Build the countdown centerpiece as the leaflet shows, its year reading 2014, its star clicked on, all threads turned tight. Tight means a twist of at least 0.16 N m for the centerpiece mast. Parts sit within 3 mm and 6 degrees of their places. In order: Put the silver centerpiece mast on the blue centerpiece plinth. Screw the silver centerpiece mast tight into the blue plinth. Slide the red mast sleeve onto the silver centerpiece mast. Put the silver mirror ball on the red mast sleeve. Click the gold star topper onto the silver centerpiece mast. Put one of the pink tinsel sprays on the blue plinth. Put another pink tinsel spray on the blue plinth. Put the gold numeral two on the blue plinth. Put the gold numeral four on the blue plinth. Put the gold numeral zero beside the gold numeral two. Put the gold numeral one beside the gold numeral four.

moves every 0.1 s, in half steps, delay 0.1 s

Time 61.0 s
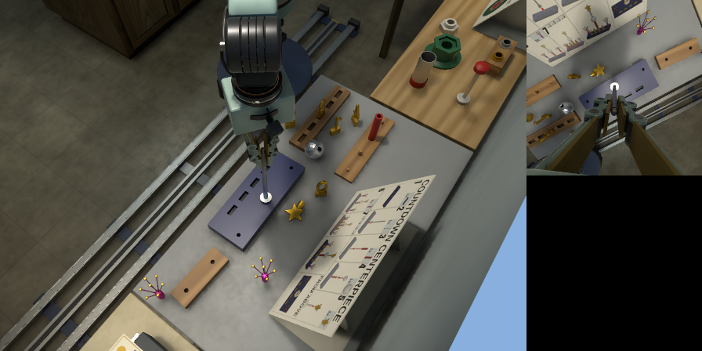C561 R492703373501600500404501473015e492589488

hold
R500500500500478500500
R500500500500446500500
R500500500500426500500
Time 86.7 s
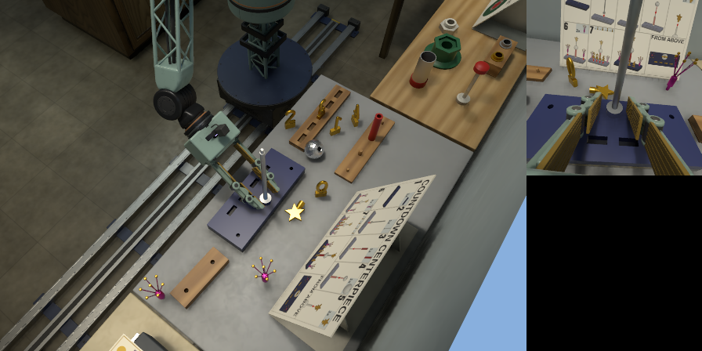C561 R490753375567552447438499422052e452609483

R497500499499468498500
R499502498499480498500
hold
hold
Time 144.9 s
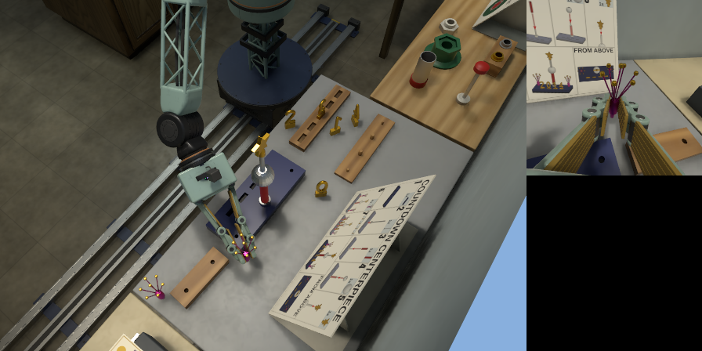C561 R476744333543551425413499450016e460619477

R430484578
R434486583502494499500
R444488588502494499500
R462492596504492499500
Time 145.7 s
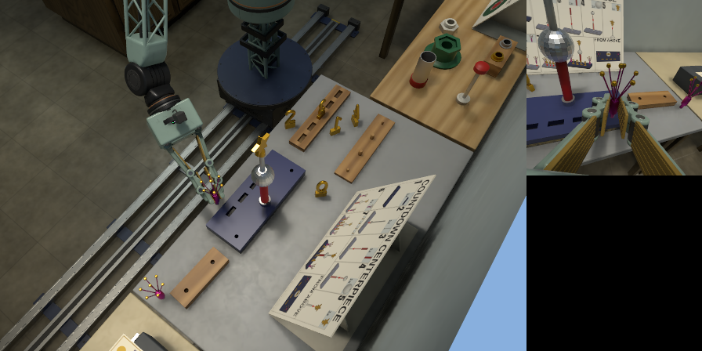C561 R459739372546551427416499446016e442598492

R571502579503492497500
R585502565501492497500
R595502551502492499500
R601502540502492499500
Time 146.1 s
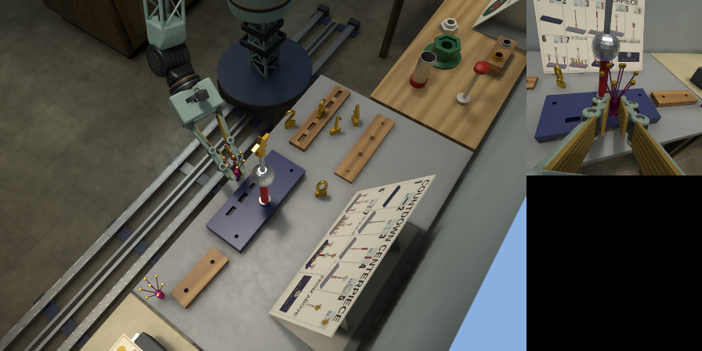C561 R474740388548551428417499444016e447590494

R604502535
R604506529501494497500
R600510526
R585516523
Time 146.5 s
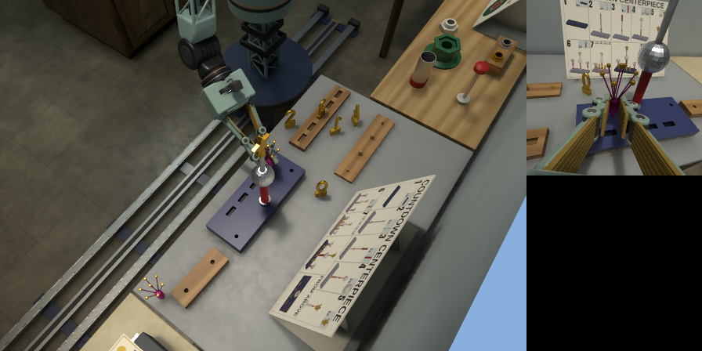C561 R495741395550551430419500442016e460586493

R568524518
R543528512
R524528506
R510518503
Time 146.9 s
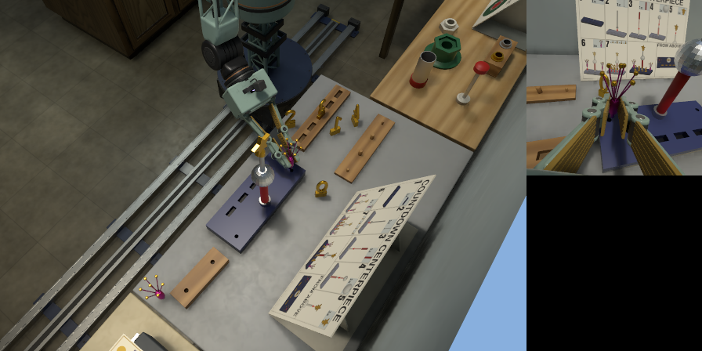C561 R508746398551551430419500441016e470588490

R502508499
R498502501502498499500
hold
hold
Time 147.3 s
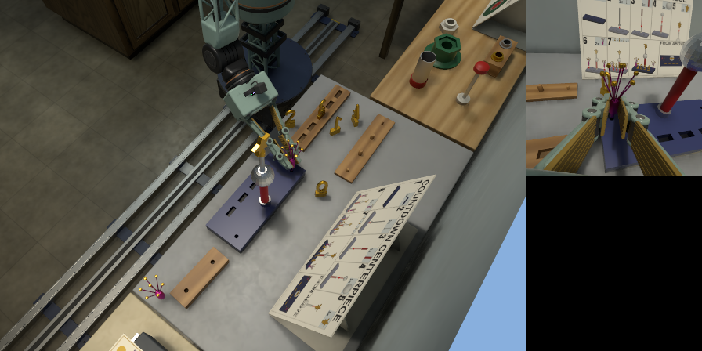C561 R509747398552551431420501440016e470591488

hold
hold
R500502500
R500506500499500503500
R500510500
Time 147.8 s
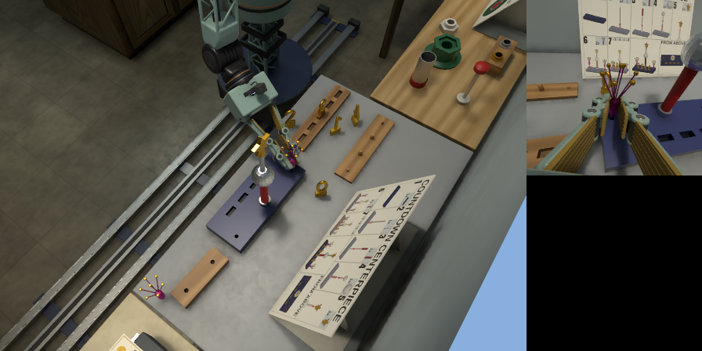C561 R509748398552551431420501440016e470591488

R502512499
R500512500
R500512500
R500512500
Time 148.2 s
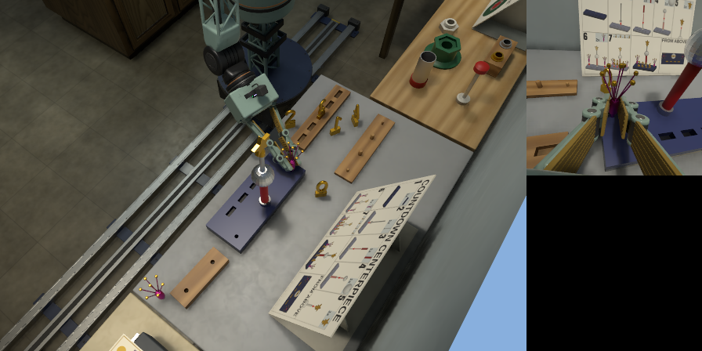C561 R509750398551551431420500440016e470593487

R500512500
R500512500
R500508500
hold
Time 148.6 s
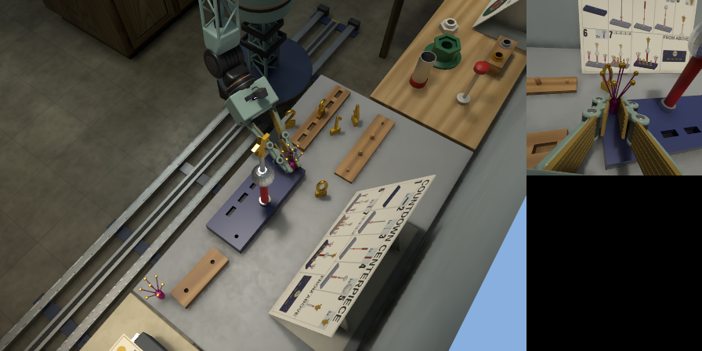C561 R509753398551551431420500440016e470595486

R500500500
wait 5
R500500500500500500515
hold
hold
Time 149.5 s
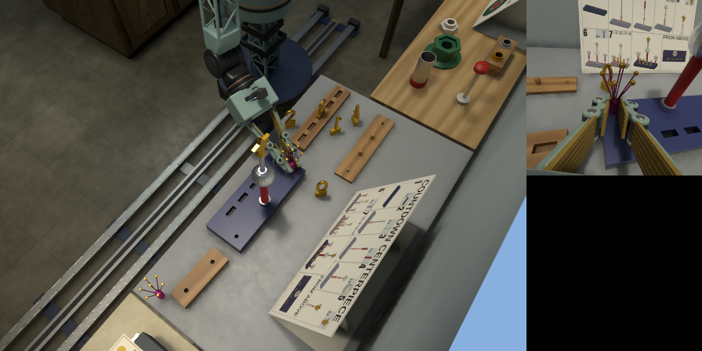C561 R509753398551551431420500440018e470595486

hold
hold
hold
hold
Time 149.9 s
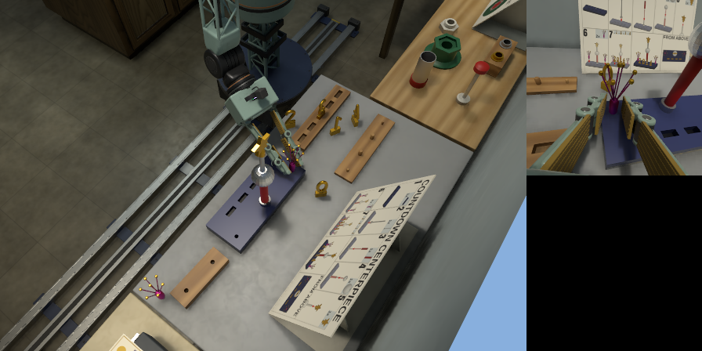C561 R509753398551551431420500440032e470595486

hold
hold
hold
R487488517500500500512
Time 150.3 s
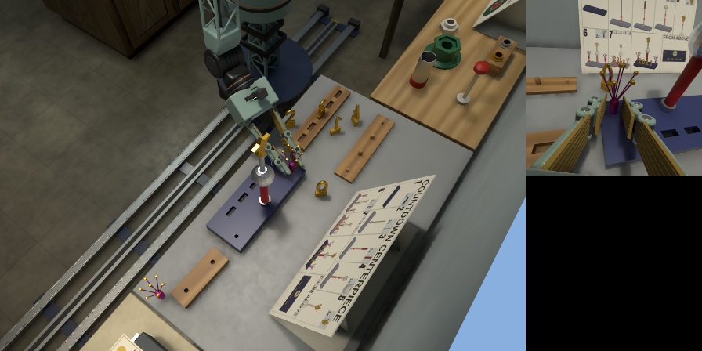C561 R509753398551551431420500440032e470595486

R471474532
R446464534503502497500
R428468517509504497500
R413478488518506496500
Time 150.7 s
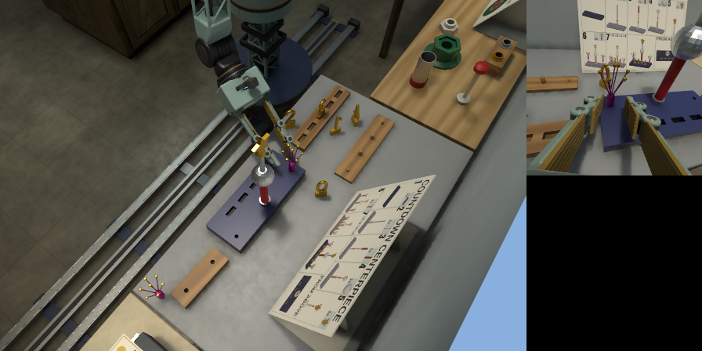C561 R501747404550552431419501442044e465590490

R409490460526506495500
R412500442532508499500
R415500441532512506500
R420500442529518511500
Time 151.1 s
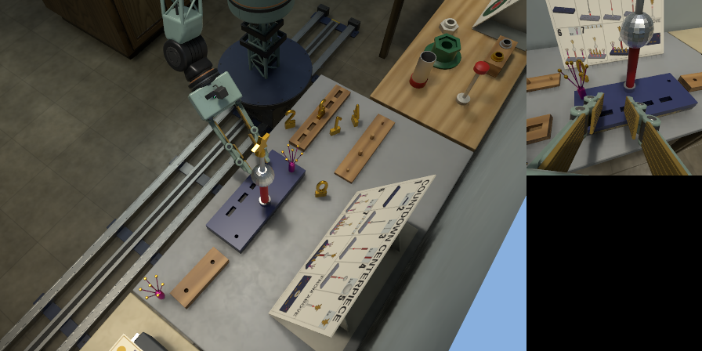C561 R482745395549563439416514447044e455586495

R426502441527522516500
R435500442522524520500
R441500440517526524500
R443502442512530523500
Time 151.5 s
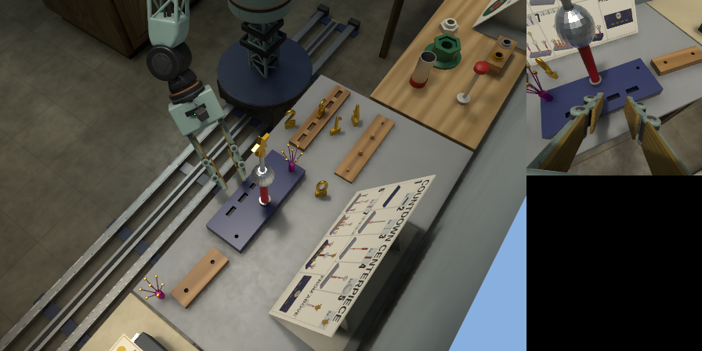C561 R467746383535577447409515462044e456585495

R448500442508532523500
R454500442504530522500
R461500444499528522500
R464500447497528520500
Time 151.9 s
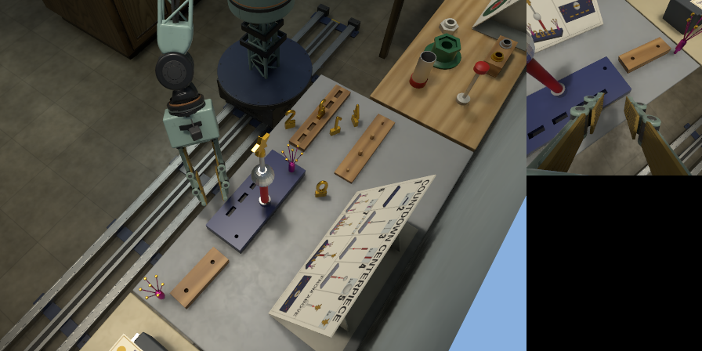C561 R454747370511584447401502483044e462587492

R467498448491528518500
R468500446488526515500
R468502446488524513500
R475500447487522511500
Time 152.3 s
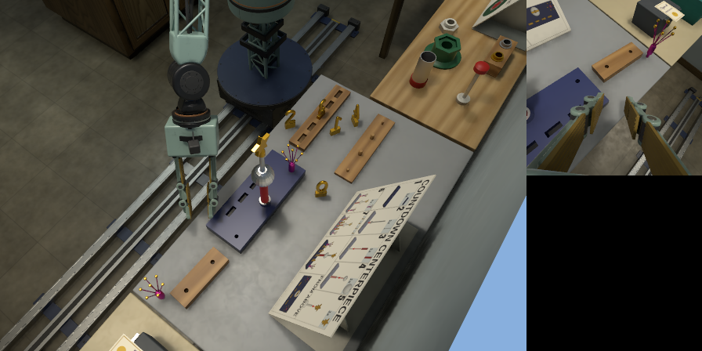C561 R446747360494581442400493501044e467592488

R478498450484520510500
R479496448484518508500
R478498444481516507500
R477498440476516504500
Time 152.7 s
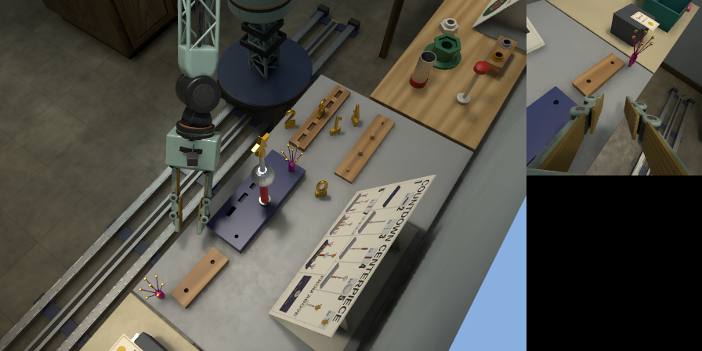C561 R441747349482574436402490515044e469598484

R475502437473516503500
R471502425468514501500
R467508420467514497500
R466512423467510497500
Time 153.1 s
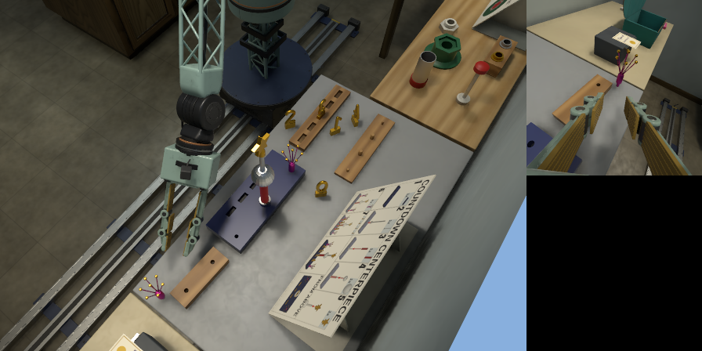C561 R435747336476563426404493526044e469606480

R472512434471506497500
R480514450482504498500
R487514464
R493508481
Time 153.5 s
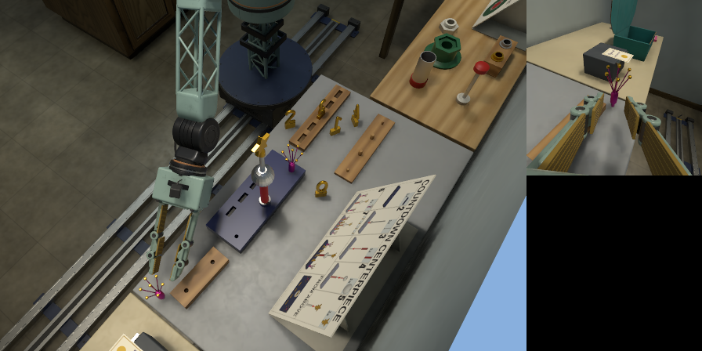C561 R429749323474553419405500531044e467621475

R498506494
hold
hold
hold
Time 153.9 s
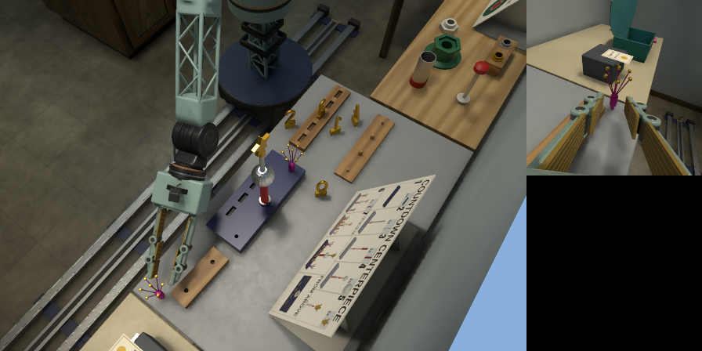C561 R429750322474552419405500531044e466624474

hold
R495510485
R490522472
R489530464
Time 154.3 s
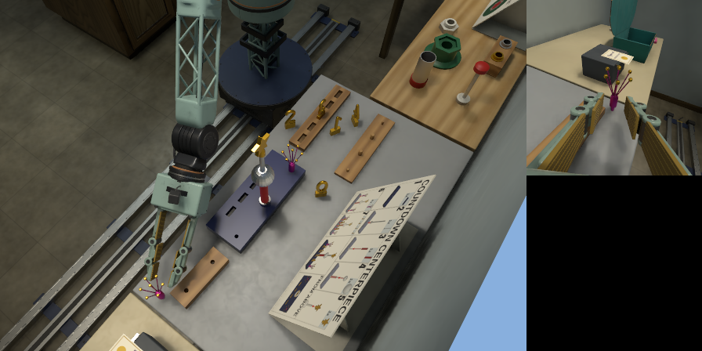C561 R428752319474552419405500531044e466628473

R490522465
R491516474498500501500
R493512479
R496506489
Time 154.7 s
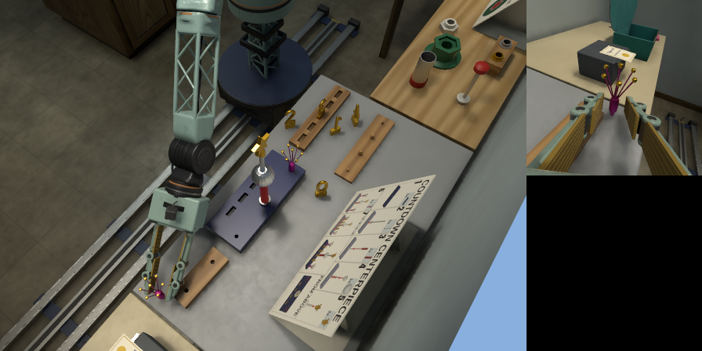C561 R426756313473552419405500531044e465636471

R498504494
hold
hold
hold
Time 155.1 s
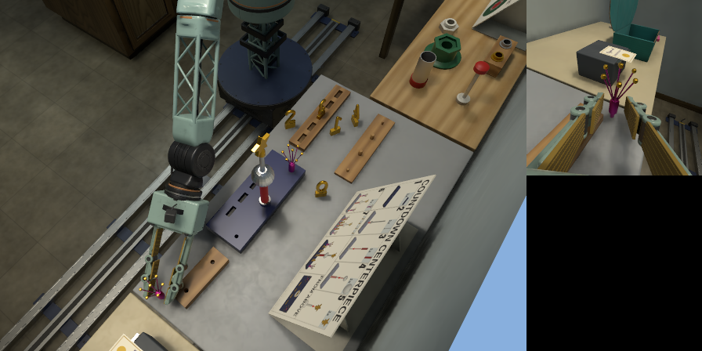C561 R426757312473552419405500531044e465638470

hold
R500500500500500500460
R500500500500500500460
R500500500500500500460
R500500500500500500463
hold
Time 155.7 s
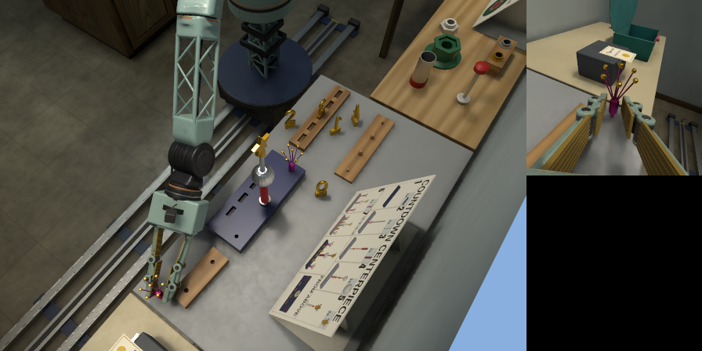C561 R426757312473552419405500531023e465638470

hold
hold
hold
R506476506501498502500
R514456514504498501500
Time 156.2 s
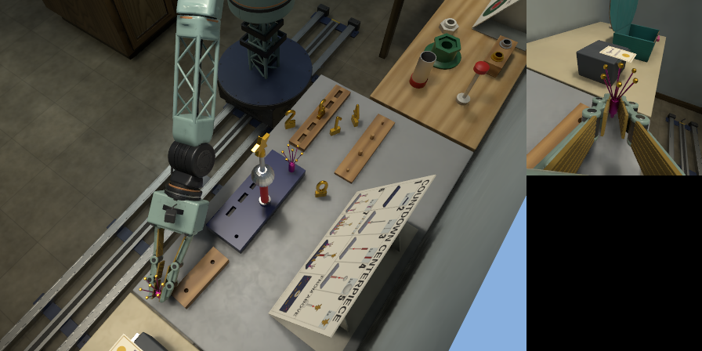C561 R426757312473552419405500531016e465638470

R524454525513496502500
R532472531522492501500
R540480535523488500500
R543482538523482498500
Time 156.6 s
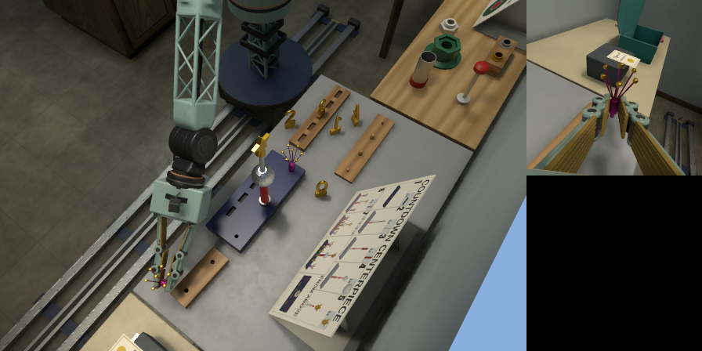C561 R431748317476558422404496526016e467626473

R544488541522478496500
R538492535520478495500
R528496526513484495500
R519502519509486495500
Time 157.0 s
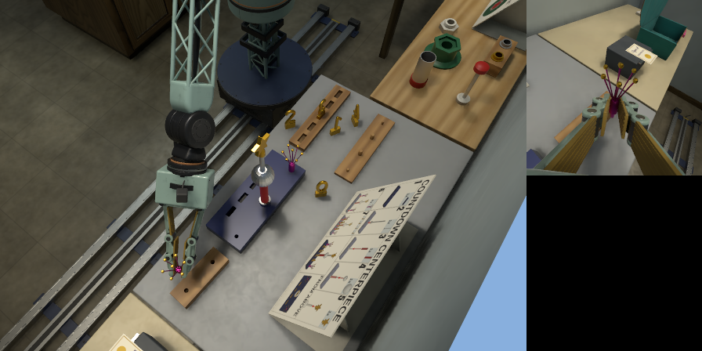C561 R440745324487568428401494512016e467616477

R517500513504486494500
R517496511502488493500
R517494513502488493500
R519498517502486495500
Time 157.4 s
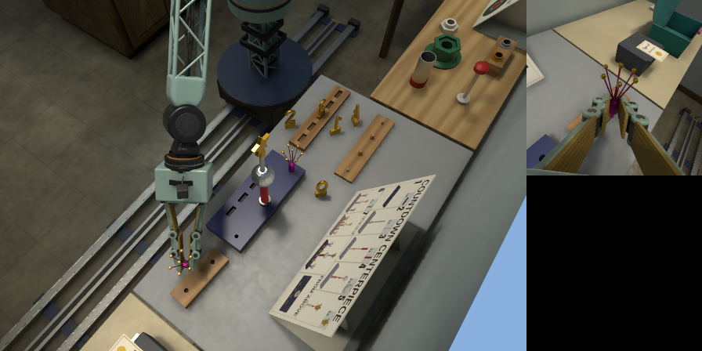C561 R443745327494571430400497505016e466613478

R522500520502484495500
R527498522499480492500
R532496525499478490500
R535494526494476489500
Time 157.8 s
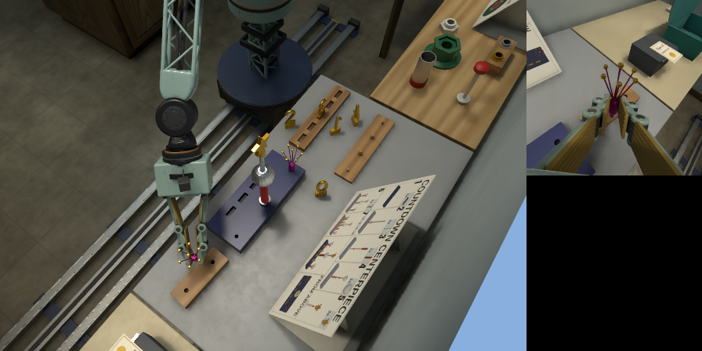C561 R448744331505571430400500493016e463610480

R539496531492476490500
R537494532488476491500
R540496535487476492500
R545498537484478491500
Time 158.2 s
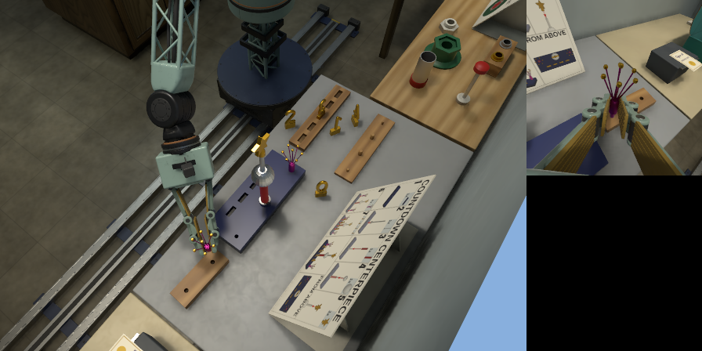C561 R456742337519566427403503477016e460606482

R550500539481480494500
R553508543480484497500
R551516543480488498500
R537524532487492500500
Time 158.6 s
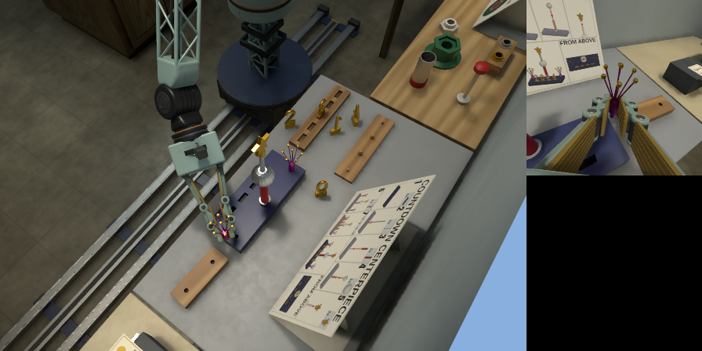C561 R467743346529554421406501466016e459604483

R523528517
R511522507
R505510502
hold
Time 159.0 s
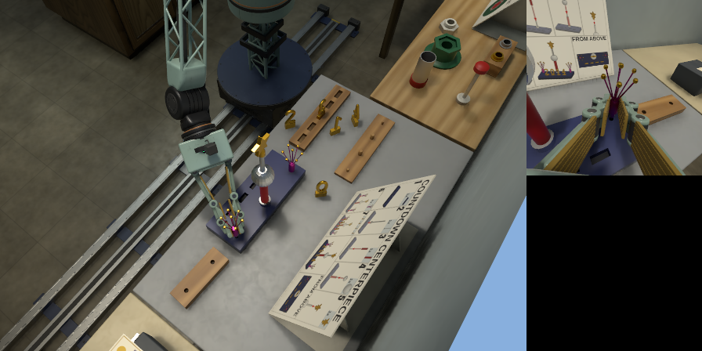C561 R471747349531551420407500463016e460607482

hold
hold
R501502502
R501506502
R500510500
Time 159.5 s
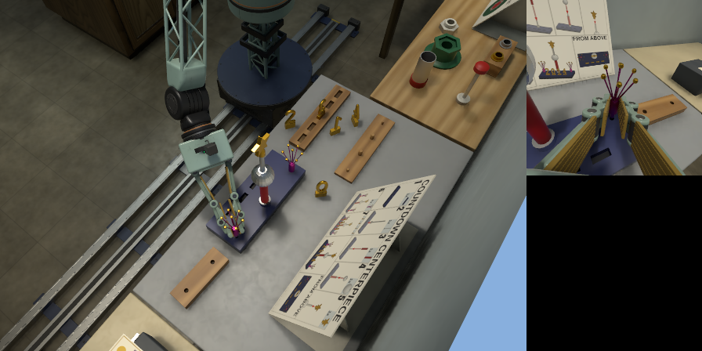C561 R471748349532552420407500463016e459607482

R500512500
R500510500
R500510500
R500512500
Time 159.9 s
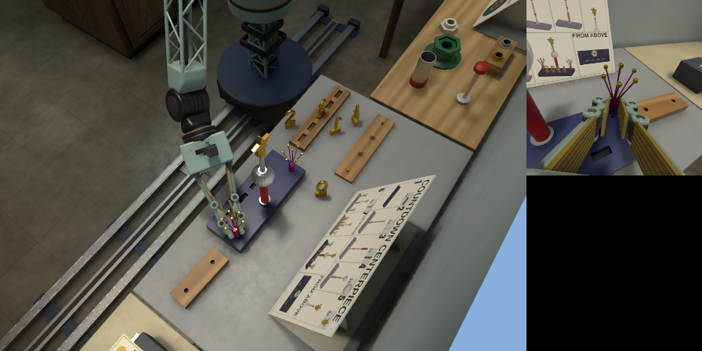C561 R471750349532552420407500463016e459609481

R500512500
R500510500
R500510500
hold
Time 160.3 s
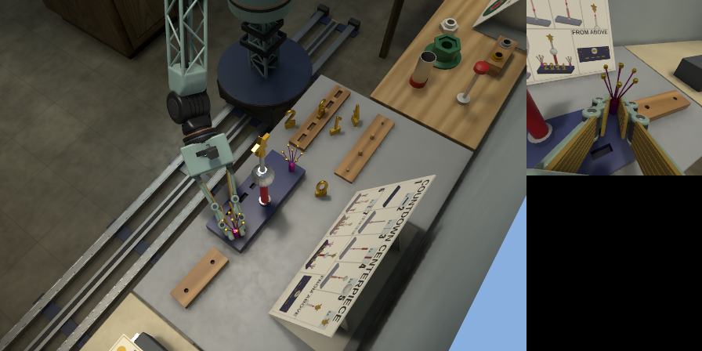C561 R471752349532552420407500463016e459610480

hold
hold
hold
R500502500500500500515
hold
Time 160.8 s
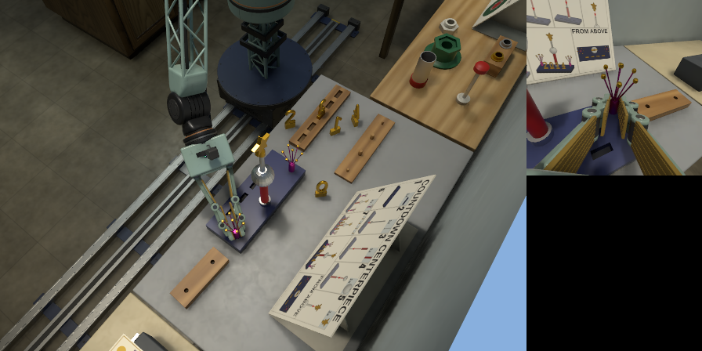C561 R471753349532551420407500463016e459611480

hold
hold
hold
hold
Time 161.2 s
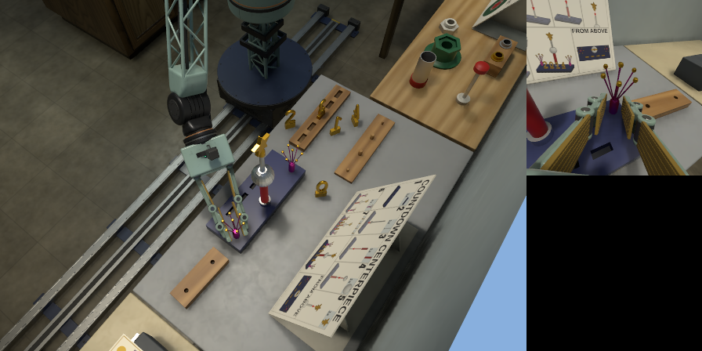C561 R471753349532551420407500463032e459611480

hold
hold
R490486520500500500519
R483470542
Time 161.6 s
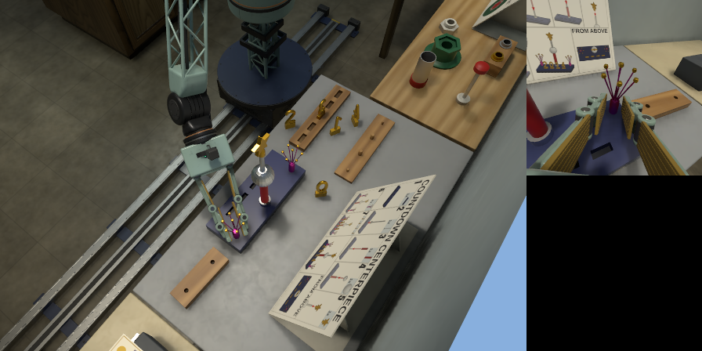C561 R470752351532551420407500463032e459610481

R477442555498496501500
R480424552497490503500
R486404537492482507500
R495392521485474512500
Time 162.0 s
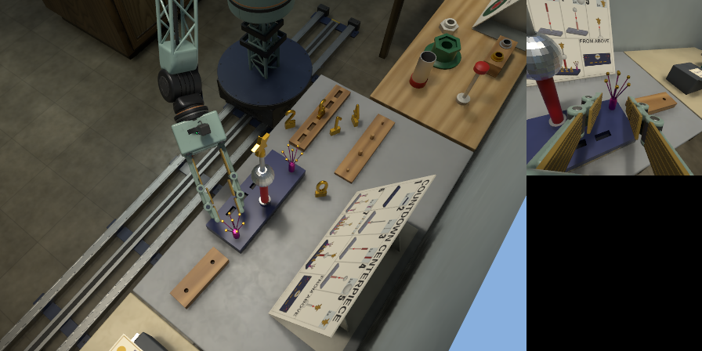C561 R466740361533550420408497460051e456599487

R498390507481470513500
R499386503479466514500
R500384500476462515500
R501386502474460518500
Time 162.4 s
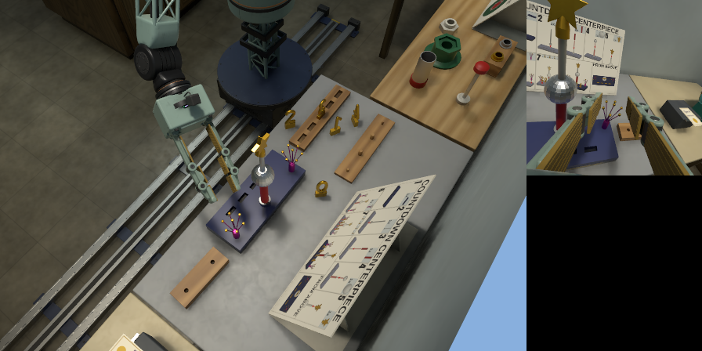C561 R466713362546542422422477442051e450584497

R501386504473456520500
R506388506472454523500
R512392515474454522500
R525398527475452524500
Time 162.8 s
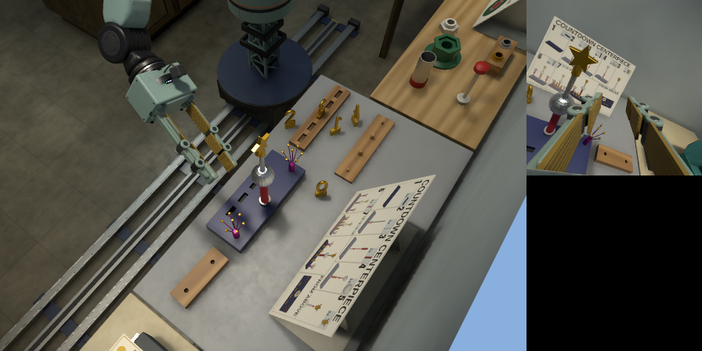C561 R467692364560538430445456429051e447579502

R539412544479450524500
R548428557483448523500
R558450567487446524500
R562468573490444525500
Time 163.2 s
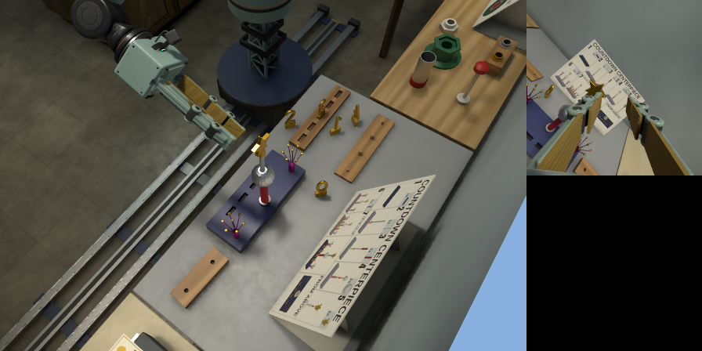C561 R476674374574542448482438424051e447572508

R565484577494444524500
R564494577498444524500
R564500577500444523500
R563502575501442525500
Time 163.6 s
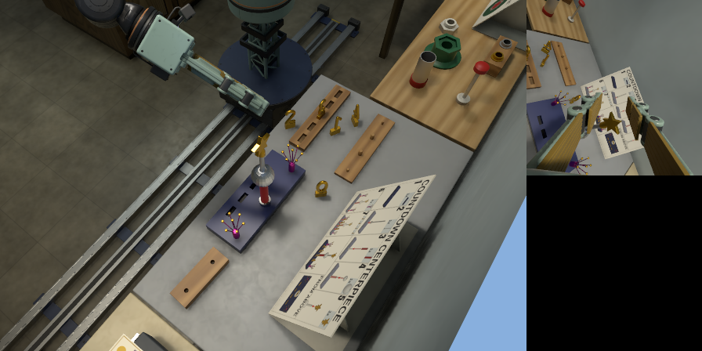C561 R489671390580555475523434428051e453568509

R563504575502442525500
R563506575505444526500
R560516572507444527500
R559526570509442526500
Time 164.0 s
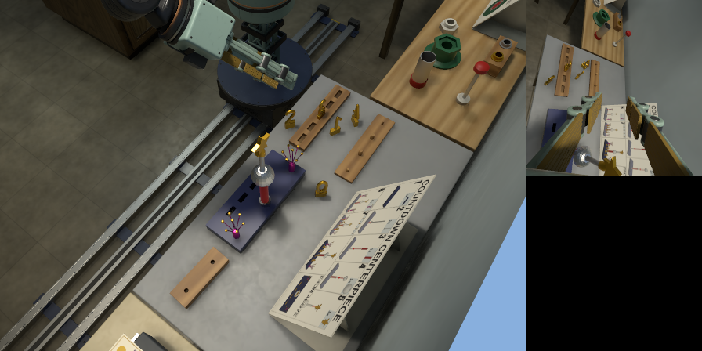C561 R502672406572569505559442445051e464566508

R554546563513444525500
R548562557518446526500
R538582546520446527500
R527594535520448527500
